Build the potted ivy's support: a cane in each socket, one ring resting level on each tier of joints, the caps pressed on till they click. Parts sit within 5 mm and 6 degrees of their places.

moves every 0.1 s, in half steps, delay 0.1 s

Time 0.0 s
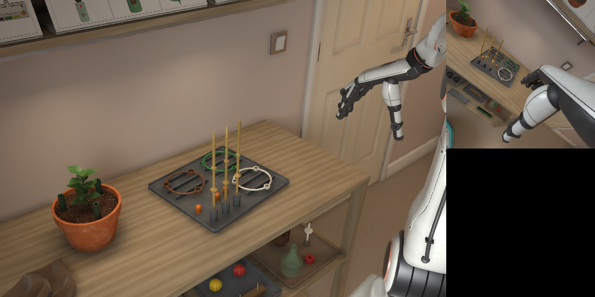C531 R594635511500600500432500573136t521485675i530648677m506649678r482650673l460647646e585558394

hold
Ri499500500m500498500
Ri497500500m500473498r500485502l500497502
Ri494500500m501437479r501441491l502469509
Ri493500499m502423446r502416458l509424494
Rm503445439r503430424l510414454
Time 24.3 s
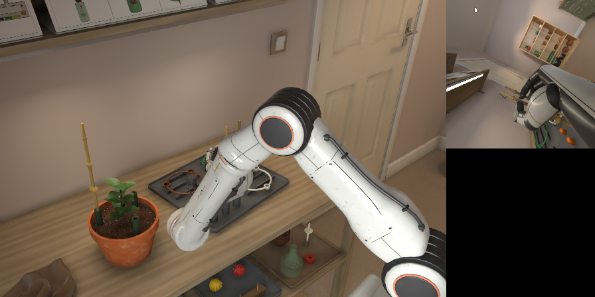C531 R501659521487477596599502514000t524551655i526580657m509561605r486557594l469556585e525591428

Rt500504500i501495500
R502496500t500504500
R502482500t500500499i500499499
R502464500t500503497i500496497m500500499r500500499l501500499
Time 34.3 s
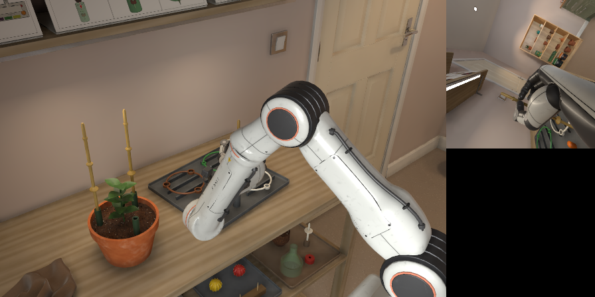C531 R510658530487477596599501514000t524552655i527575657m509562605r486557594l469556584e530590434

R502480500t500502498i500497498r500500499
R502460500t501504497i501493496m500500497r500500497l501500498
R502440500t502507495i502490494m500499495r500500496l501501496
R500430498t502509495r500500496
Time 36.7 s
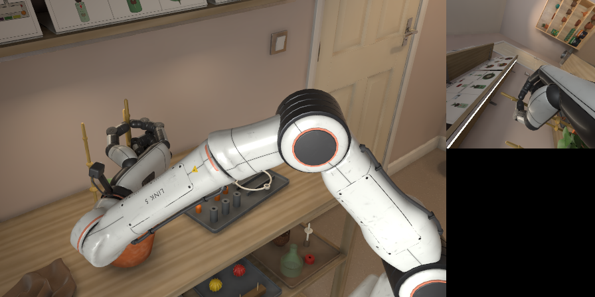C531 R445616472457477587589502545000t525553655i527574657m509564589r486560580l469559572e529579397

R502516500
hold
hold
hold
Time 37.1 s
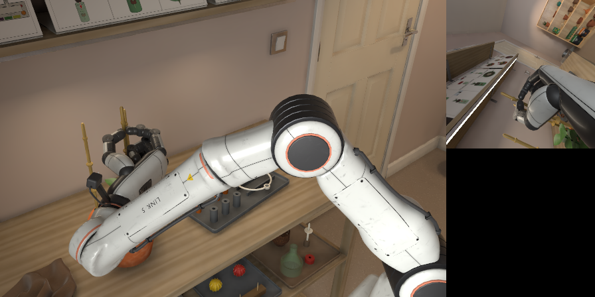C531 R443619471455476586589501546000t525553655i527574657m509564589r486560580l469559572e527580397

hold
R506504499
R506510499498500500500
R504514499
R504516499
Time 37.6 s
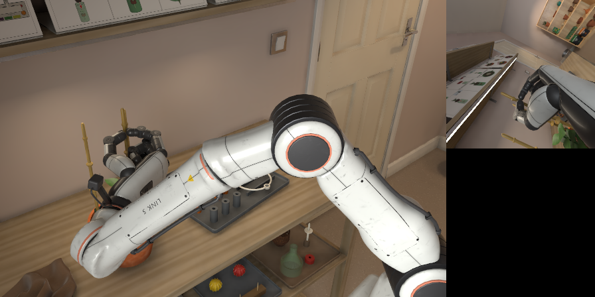C531 R444620471455477586589502546000t525553655i527574657m509564589r486560580l469559572e527580397

R504524501
R504532501
R504540501
R502542500
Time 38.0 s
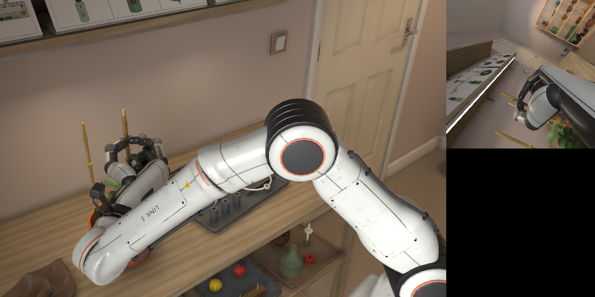C531 R444626471455477586589502546000t524553655i527574657m509564589r486560580l469559572e524582397

R502532500
R504520499
R504510501
hold
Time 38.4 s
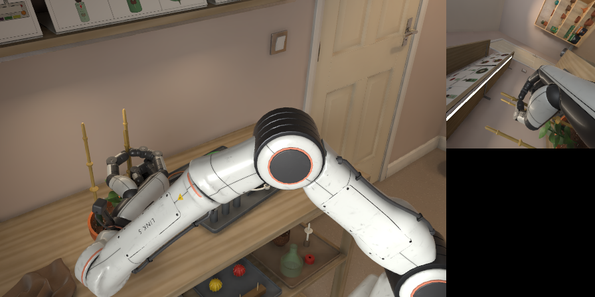C531 R444633471455477586589502546000t524553655i527574657m509564589r486560580l469559572e521586397

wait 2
Rt500505498i500495498
R504500499t501500500i500499500
Rt500499500i500501500
R504498499t500498500i500502500
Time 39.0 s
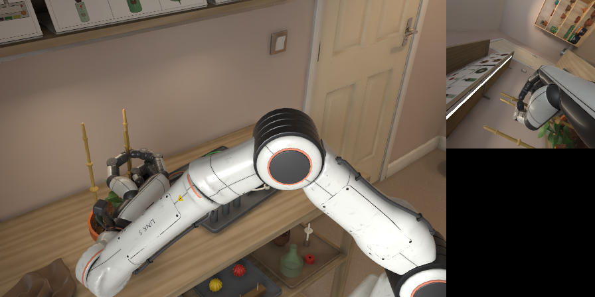C531 R444634471455477586589502546000t525552655i527574658m509564589r486560580l469559572e521586397

Rt499497500i500503500
Rt500496500i500507500m500499503r500499502l500499502
Rt500491500i499512499m500498509l501497504
Rt499487500i497516499m500497511r500498509l501497508
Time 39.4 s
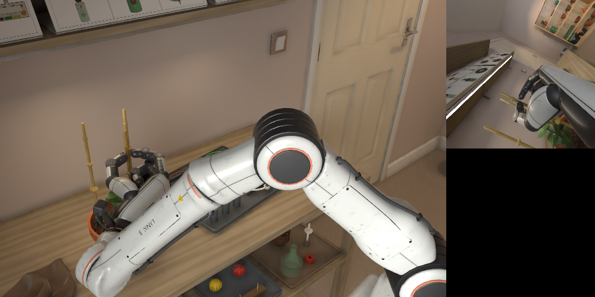C531 R444634471455477586589502546001t524549655i527580657m509563590r486559581l468559573e521586397

Rt499485502i497517499m500498510r500499506l501499505
Rt498488503i497513500m500500507r500499504l501500503
Rt500494499m500501505r500500503l501500502
Rt500499498l500500502
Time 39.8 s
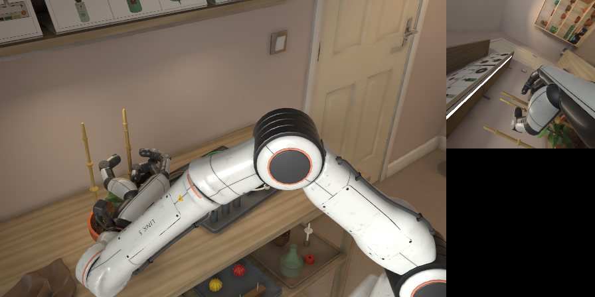C531 R444634471455477586589502546026t523532657i524599656m509561603r486558588l469557580e521586397

Ri500501500r500500503l500500502
Rr500500503l500500502
Rr500500503l501500502
hold
R507498494m500500501r500499502l501499502
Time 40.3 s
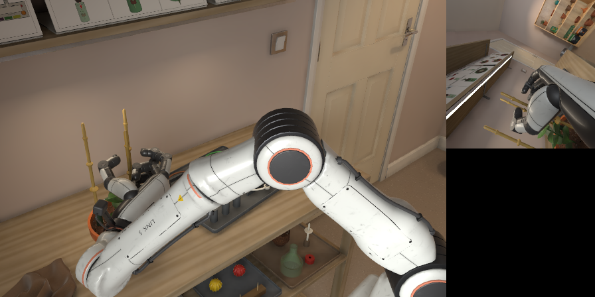C531 R444634471455477586589502546028t523532655i523601657m509562605r486558592l469556583e521586397

R511498485r500499501
R518496473500498500500
R528494462500498498500
R534488463497496497500
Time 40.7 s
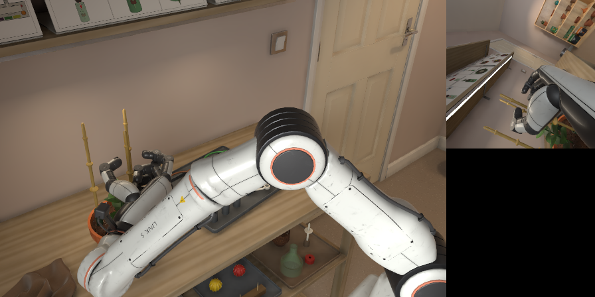C531 R445634467455477586588502547028t523532655i523601657m509562606r486557594l470555585e522585396

R535480475490494494500
R535482493484492492500
R536492514478490487500
R532506529477488481500
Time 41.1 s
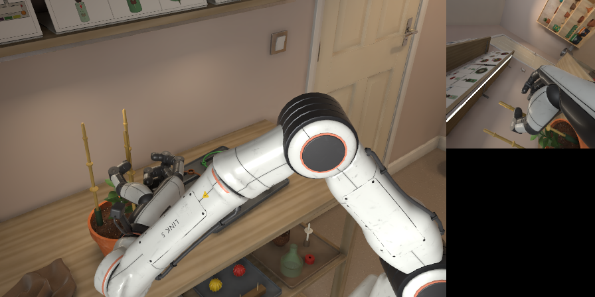C531 R452631462449485585586501551028t523532655i523601657m509562606r486557594l470555585e532576393

R528518538476488477500
R526528545475488475500
R525532549475486473500
R525532551477484473500
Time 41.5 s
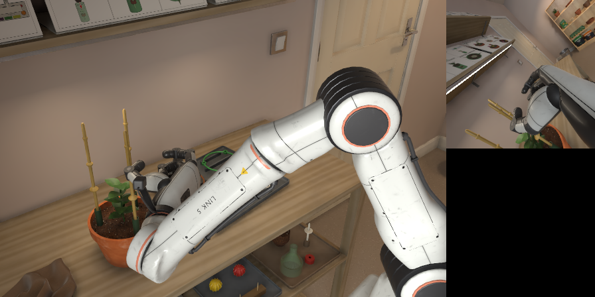C531 R457636469441508580580497560028t523532655i523601657m509562606r486557594l470555585e545568395

R525534551477482473500
R524536554478482470500
R522536554480482470500
R520538555481480472500
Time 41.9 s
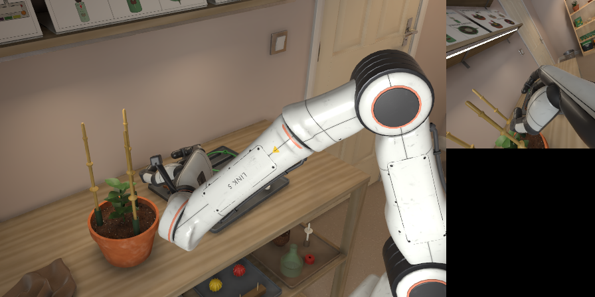C531 R461646480435533569571492570028t523532655i523601657m509562606r486557594l470555585e556563399

R520538557483480471500
R522538554484478471500
R520540557484478471500
R518538555487478472500
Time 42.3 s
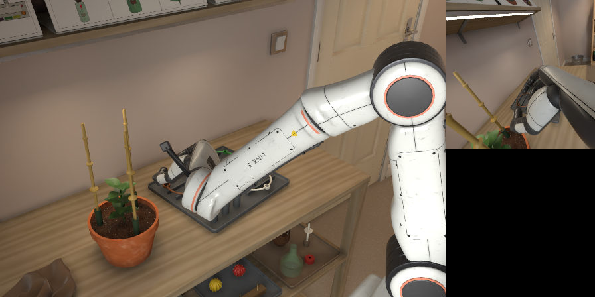C531 R465656491435555552556488582028t523532655i523601657m509562606r486557594l470555585e564561402

R516538556487476474500
R518538555489474474500
R517536553492474475500
R515536552492474477500
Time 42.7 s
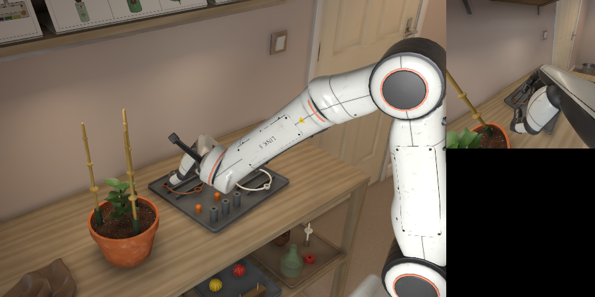C531 R468666502440572535537487592028t523532655i523601657m509562606r486557594l470555585e565561407

R515536552492472477500
R516536554493470479500
R515536552495470481500
R515536550495470481500
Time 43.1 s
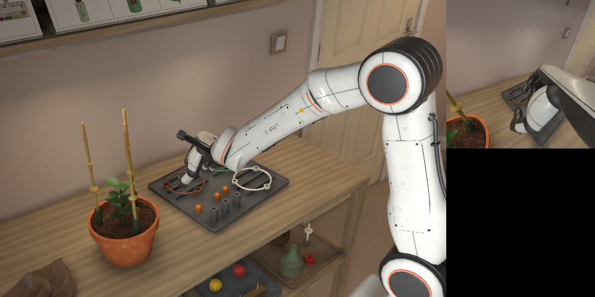C531 R471675512447583517513488598028t523532655i523601657m509562606r486557594l470555585e564563414

R512534549496470483500
R510532549498468484500
R510530547499468486500
R512530547499468488500
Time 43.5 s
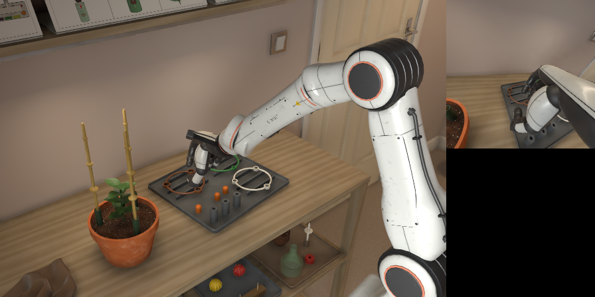C531 R474684522457590503488491599028t523532655i523601657m509562606r486557594l470555585e561567425

R509528545499468488500
R509526543500468490500
R508526541502466491500
R508528539502468493500
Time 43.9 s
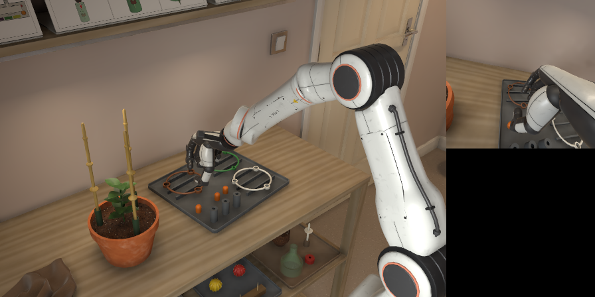C531 R477691531468594492462495592028t523532655i523601657m509562606r486557594l470555585e559573436

R508528541502468493500
R507528537503470495500
R507528529504472499500
R507526521504478499500
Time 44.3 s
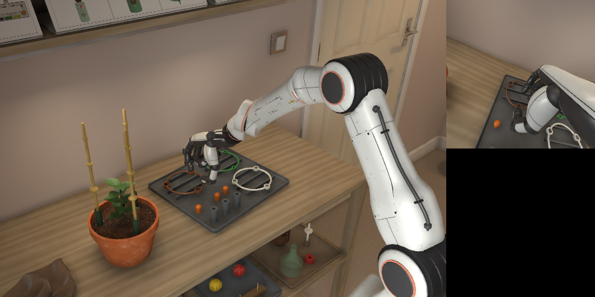C531 R479698539477596486440497580028t523532655i523601657m509562606r486557594l470555585e558581448

R504526516504486499500
R502528510502494500500
R501530506500498500500
R500522502500500500500
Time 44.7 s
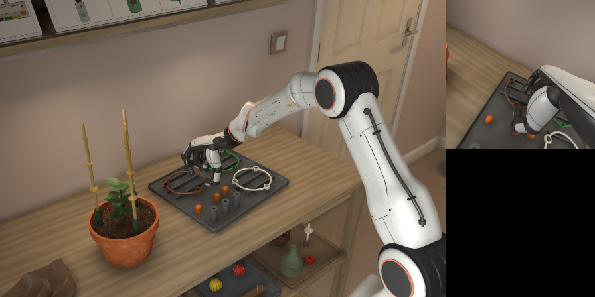C531 R480704542480597485430497572028t523532655i523601657m509562606r486557594l470555585e557587454

R502508500
hold
hold
hold
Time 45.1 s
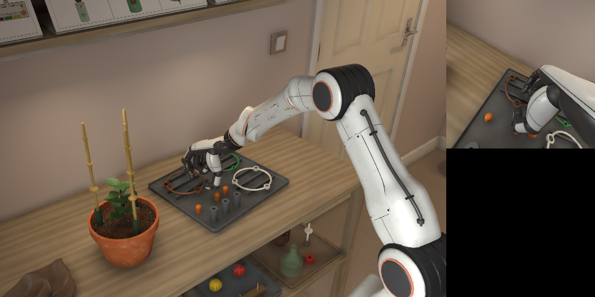C531 R480707542480597485430497572028t523532655i523601657m509562606r486557594l470555585e556589455

hold
hold
R500498498
hold
R500498498
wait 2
R500508500t501507500i501495500
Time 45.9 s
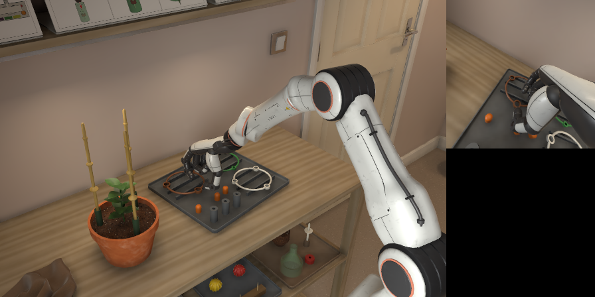C531 R480707542480597485430497572028t523532655i523601657m509562606r486557594l470555585e556589455

R498518500502498501500
R500524500i501495500
R501522498t500503500i500495500
R501518498i500495500
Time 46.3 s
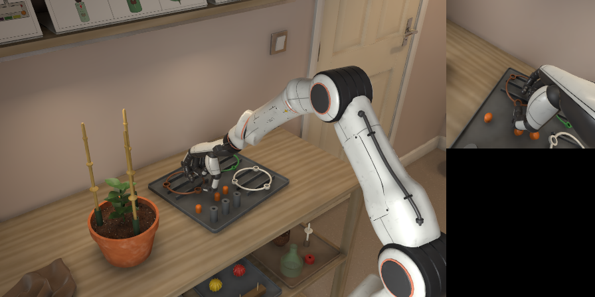C531 R479711543480597486430496571019t524539655i524596657m509562606r486557594l470555585e556591456

R501510498i500495500
R502504500500500500500t500502500i500495500
Rt500503500i500495500
Rt500503500i501495500
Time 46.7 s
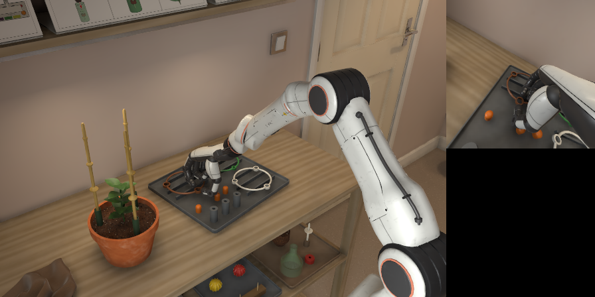C531 R479714543480597485430496571014t524541655i525590657m509562606r486557594l470555585e555592457

Rt500504500i501495500
Ri501495500
Rt500504500i500495500
Rt500504500i500495500
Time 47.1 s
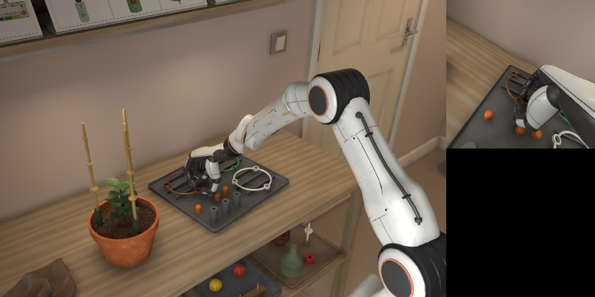C531 R480714543480597485430496571007t524545655i526584657m509562606r486557594l470555585e555592457

Rt500502498i500497498m500500499r500500499l500500499
R500496498t501504496i501496497m500500496r500501496l500501497
R500482498t501507496i501493497m500499495r500500496l501500496
R500462498t501508497m500500495r500500496l501501496
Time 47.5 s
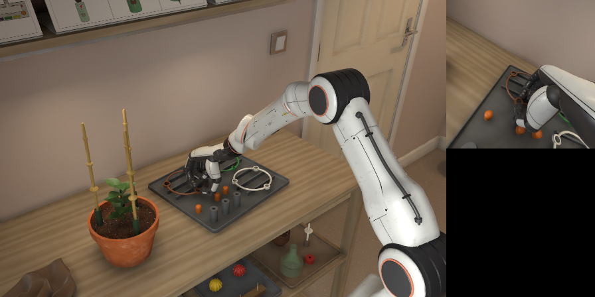C531 R479714543480597485430496571006t524545655i525583657m509562604r486557593l470556584e555592457

R499436494m500500495r500500496l501501496
R495418487t501509497i502491496m500500495r500500496
R490408478i502490495m500500496r500501496l500501497
R486402468t501510497m500500496r500501496l500501497
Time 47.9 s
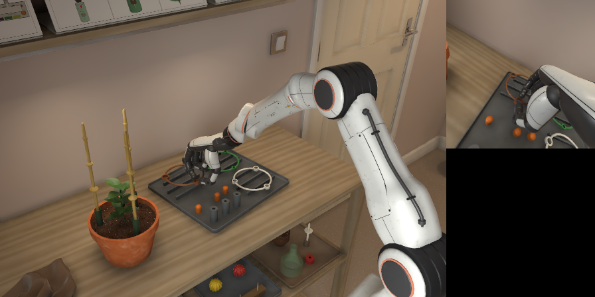C531 R479702542480597486430496571006t524545655i525583658m509562597r486557587l470557578e557586453

R484402463498500499500t501510496i502489494m500500496r500501496l500501497
R482400461t501511496m500501496r500501496l500501497
R482398461498502499500m500501497l500501497
R482398461m500501497r499502498l500501498
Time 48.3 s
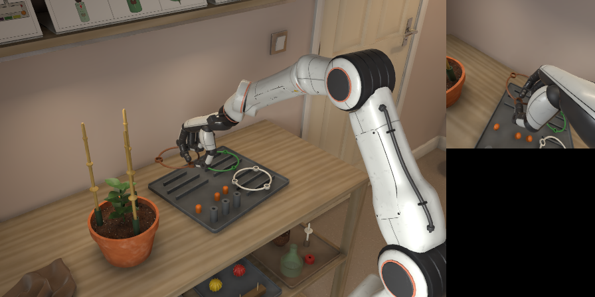C531 R475681534480597486430496572006t525545655i525583658m509562592r486558582l469558575e560576442

R482400461498500499500
R481396464
R481398464497500497500m500501499r500502498
R482402461
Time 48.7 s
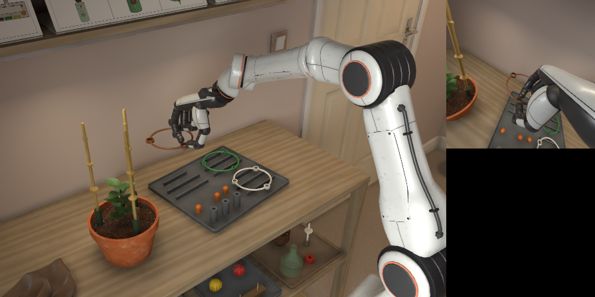C531 R471659526480597485431497573006t525545655i525583658m509563589r486560581l469559573e563569431

R482398459
R482400459498500499500
R479400456
R478404452
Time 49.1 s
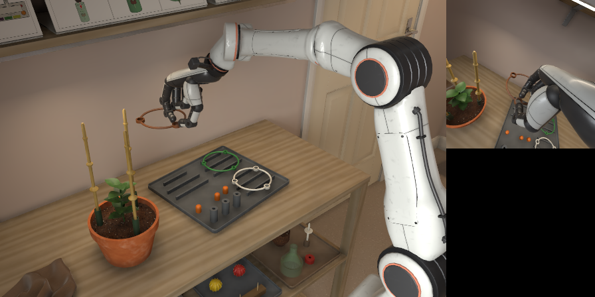C531 R467638518481597484432498573007t525545655i525583658m509564589r486561579l469559572e565565423

R474410447498500499500
R471412441498502499500
R467420432
R465434424500500498500
